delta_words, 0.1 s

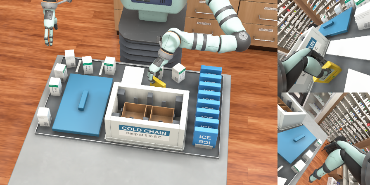R -357 1321 1427, 0 100 0, -15 0 -99, 81, tips 13 -10 103, 18 89 104, 3 90 105. L 69 1502 1351, 1 100 0, 68 0 73, 14, tips 13 -26 104, 17 -52 105, 3 -52 105. Base. Camera 1579, 0 76 65, 100 0 0

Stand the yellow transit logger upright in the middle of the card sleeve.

R right 0 L right 0 close 13t501488496i500510497m500505498 B500500500
